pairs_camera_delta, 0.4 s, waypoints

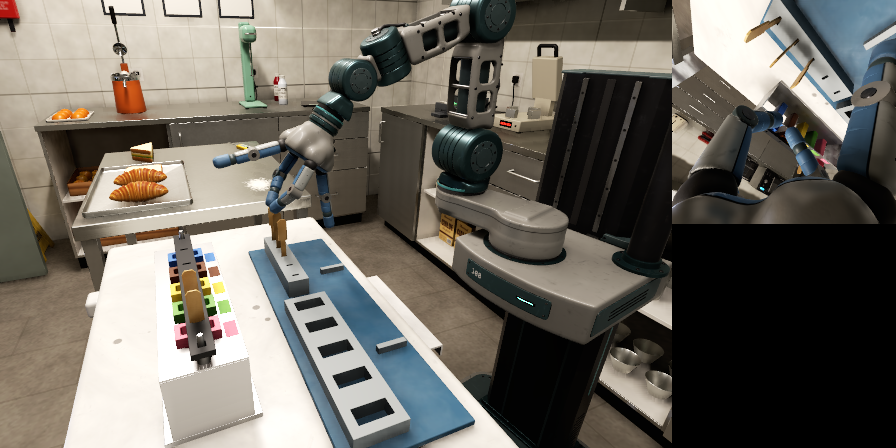R -114 -42 746, -55 83 13, 38 38 -84, 12, tips 0 -15 157, 124 0 139, 0 16 157, -124 0 139. Base. Camera 1297, 0 -91 -41

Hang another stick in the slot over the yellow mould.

position x=+10 y=+8 z=+37 rotation rx=+0.0 ry=+0.4 rz=-0.2 grip=+1 thumb thumb_x=+0 thumb_y=+0 thumb_z=-1 index index_x=+0 index_y=+0 index_z=+0 middle middle_x=+0 middle_y=-1 middle_z=-1 ring ring_x=-1 ring_y=+0 ring_z=+0 | base forward=+0 left=+0 turn_left=+0.0
